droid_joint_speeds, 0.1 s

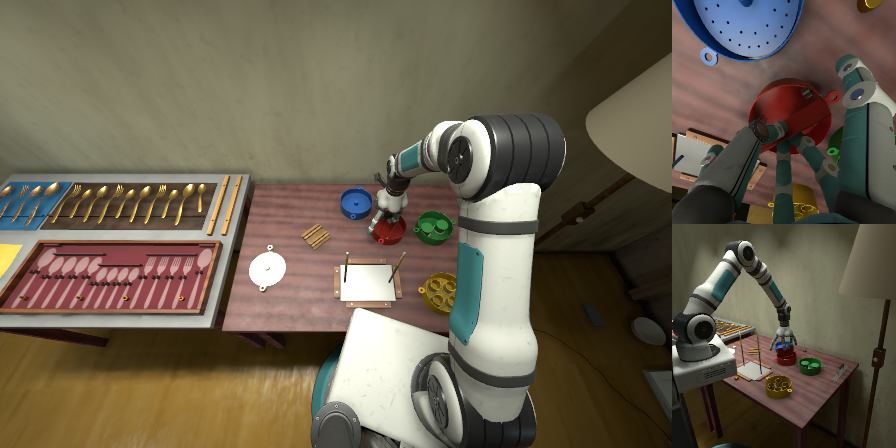R joints -22 39 102 0 39 120, 562 201 89, 0 0 -100, -15 -99 0, 2, tips 0 -6 147, 90 -29 144, 6 8 147, -6 8 147, -90 -29 145. Torso joints 655. Base. Camera 9 211 847, 51 17 -84, 32 -95 0

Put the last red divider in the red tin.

[0.02, 0.08, -0.08, 0.15, 0.08, -0.13, 1.00, 0.000, 0.000, 0.000, -0.011, 0.000, 0.011, -0.019, 0.007, 0.006, 0.000, 0.000, 0.000, 0.000, 0.000, 0.000, 0.000, 0.000, 0.000, 0.00]
